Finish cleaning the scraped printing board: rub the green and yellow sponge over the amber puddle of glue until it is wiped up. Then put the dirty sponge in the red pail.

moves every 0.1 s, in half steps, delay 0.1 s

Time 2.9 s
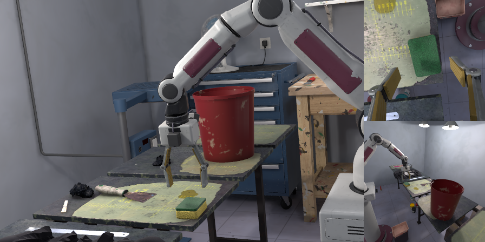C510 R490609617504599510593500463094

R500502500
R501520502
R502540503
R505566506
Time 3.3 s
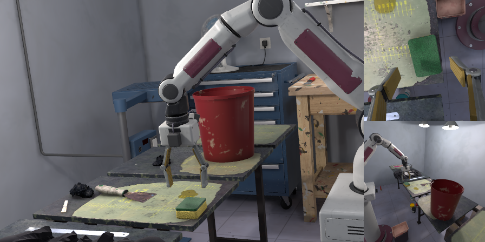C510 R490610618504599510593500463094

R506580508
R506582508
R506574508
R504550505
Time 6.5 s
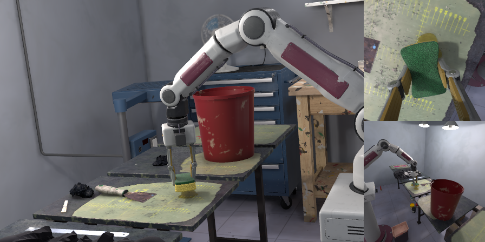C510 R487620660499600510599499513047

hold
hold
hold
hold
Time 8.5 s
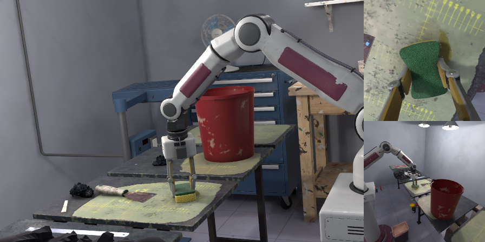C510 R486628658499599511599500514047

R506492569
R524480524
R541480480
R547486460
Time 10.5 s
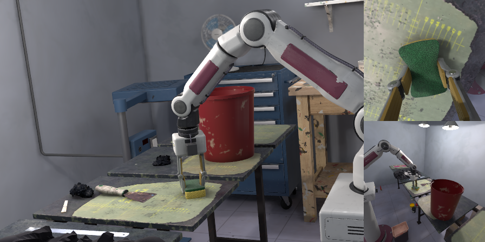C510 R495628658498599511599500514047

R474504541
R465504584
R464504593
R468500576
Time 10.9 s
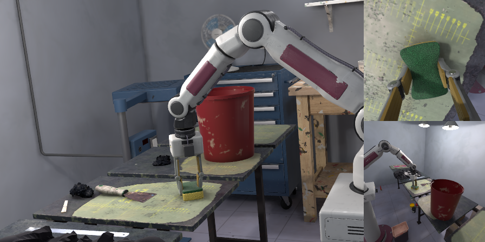C510 R490628665499599511599500514047

R481482551
R492460535502500503500
R506430536505500506500
R515406544509500511500
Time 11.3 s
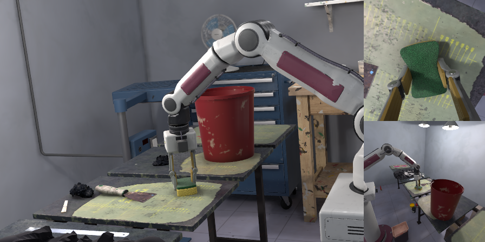C510 R488625671498599511599500514047

R523388558513500513500
R527382566514500514500
R529386569514500514500
R529400562514500514500
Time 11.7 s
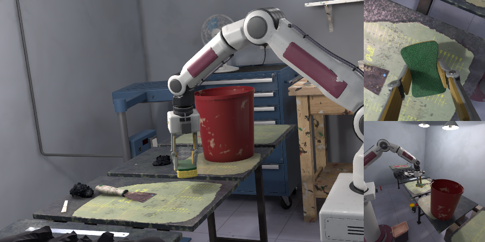C510 R492605681490598518599507515047

R520430545
R513462526
hold
hold
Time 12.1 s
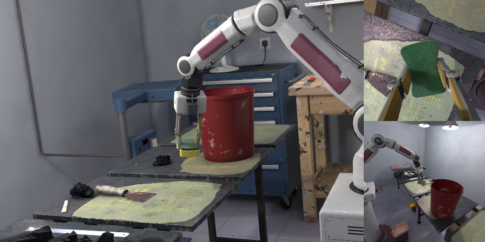C510 R495597687486597522598511515047

hold
hold
R506482513502506503500
R514462527504510505500
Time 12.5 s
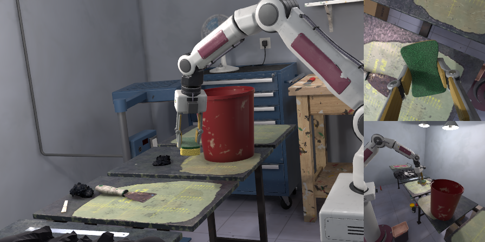C510 R495597687486597522598511515047

R527432550509520508500
R538412567512526511500
R546396581513530513500
R550390588514532514500
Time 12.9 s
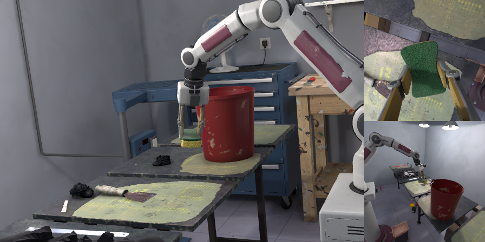C510 R500584696484594529599516503047

R553390593514532514500
R556390596514532517500
R558394599515532519500
R561398602515530522500
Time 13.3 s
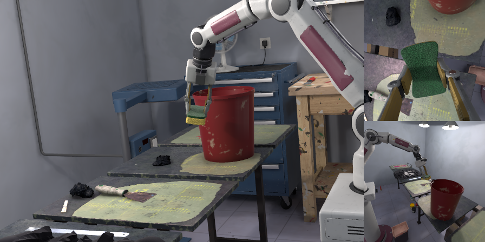C510 R507569709482591537597523490047

R563408608515530522500
R567416613514528524500
R566428619513528526500
R568438625513526526500
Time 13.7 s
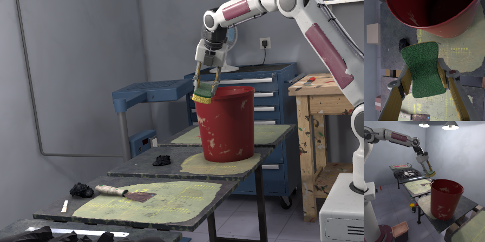C510 R519554728477585548589538475047

R566454631510526525500
R567468636510524525500
R564486635509524524500
R560498634507522522500
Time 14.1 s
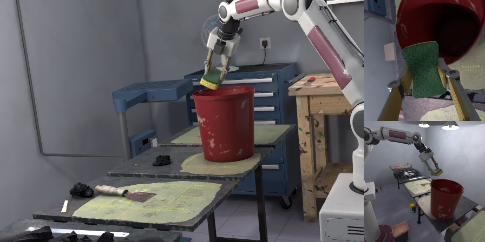C510 R528548746474580554581549467047

R549508617506518518500
R538512593506514513500
R523510558
R514506530504506505500
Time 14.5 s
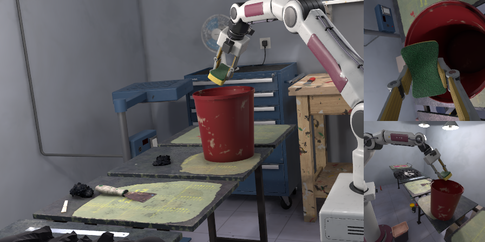C510 R536549764472575559572558461047

hold
hold
hold
hold
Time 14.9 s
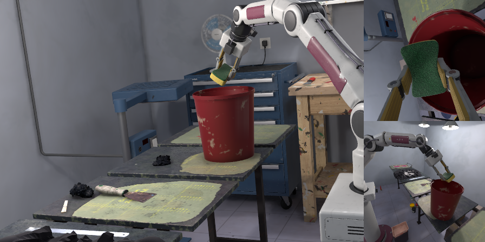C510 R537549766472574561570559461047

R495518507497504502500
R491538515494510505500
R486566524490516510500
R482582529487520513500
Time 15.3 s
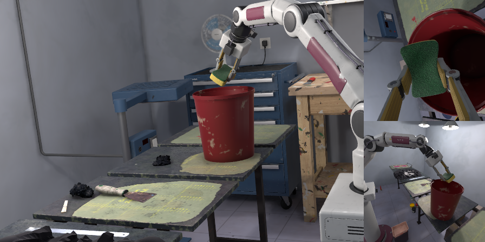C510 R536554767472575560568559456047

R481594531486524514500
R481600531484526515500
R481604528484526515500
R481604528484526515500
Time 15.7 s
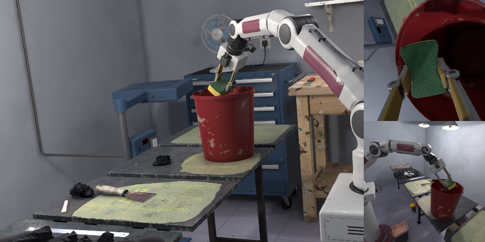C510 R533569772474578557556560443047

R481606525484526515500
R485606522483524514500
R487606518483524514500
R488604517486522514500
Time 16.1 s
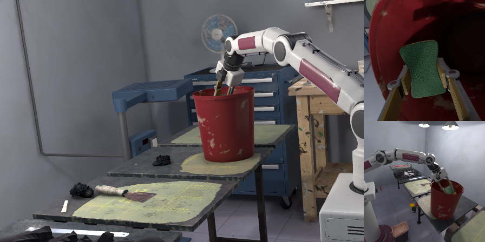C510 R531583776475581553544558432047

R490594513489518512500
R492578509490514510500
R494552505
hold
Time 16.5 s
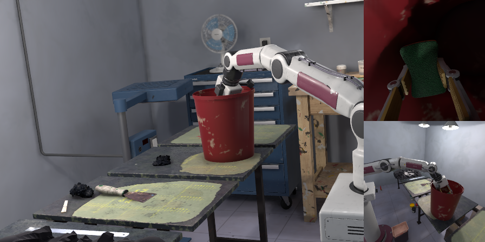C510 R529598778475583550533556424047

hold
R500502500500502500500
hold
hold
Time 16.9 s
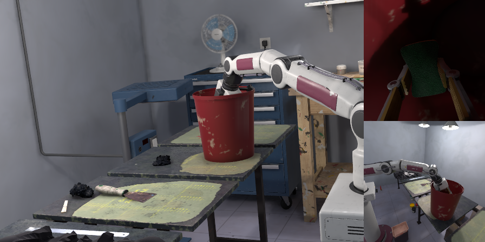C510 R529600778475583550532556423047

hold
R500500500500500500529
hold
hold
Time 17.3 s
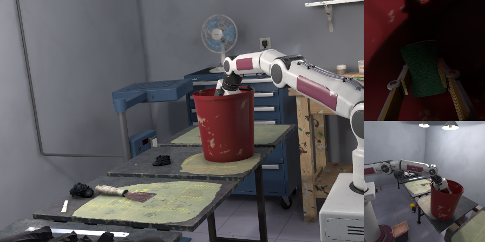C510 R529599778475583550532556423047

hold
hold
hold
R500498500
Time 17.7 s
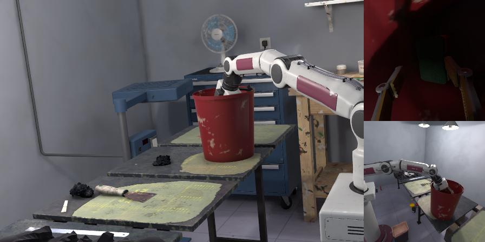C510 R529599778475583550532556423076

R502480499503496498500
R505458496505492493500
R508426491508486491500
R510402487513480487500
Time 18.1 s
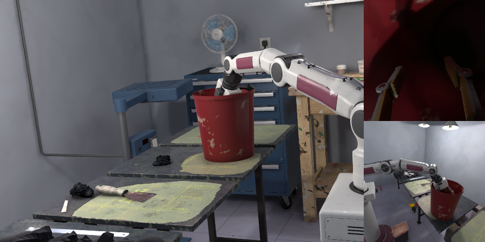C510 R529594777476582551536557426076

R513386482516476485500
R517378479519474485500
R517376474520472484500
R520376471520470484500
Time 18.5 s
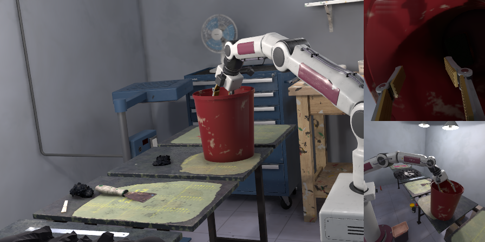C510 R531579775475580555548559435076

R523378464519468482500
R525380460519468482500
R527386453518472484500
R527396448514476486500
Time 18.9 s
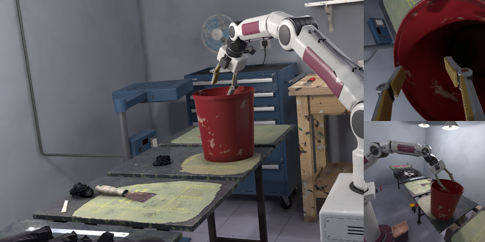C510 R535557768472576559565560453076

R529422444508484491500
R526448443
R520474458500496497500
hold
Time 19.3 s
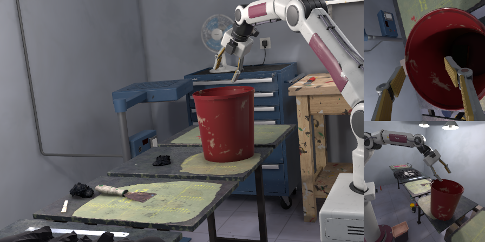C510 R539547760471574560570559461076

hold
R500500497
hold
hold
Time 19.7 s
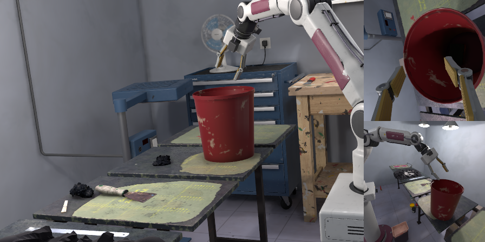C510 R540547759471575560571559461076

hold
hold
hold
hold
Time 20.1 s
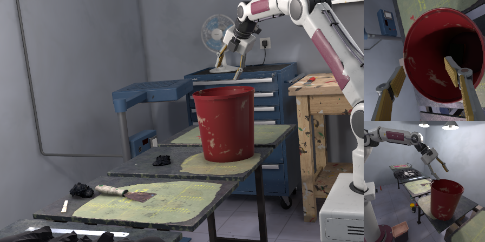C510 R539547759471575560571559461076

hold
hold
hold
hold
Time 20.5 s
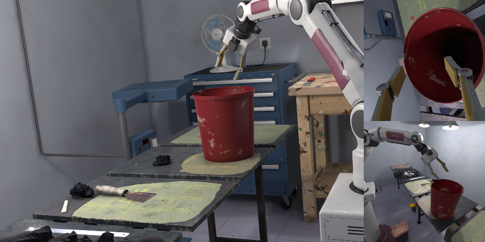C510 R539547759471575560571559461076

hold
hold
hold
hold
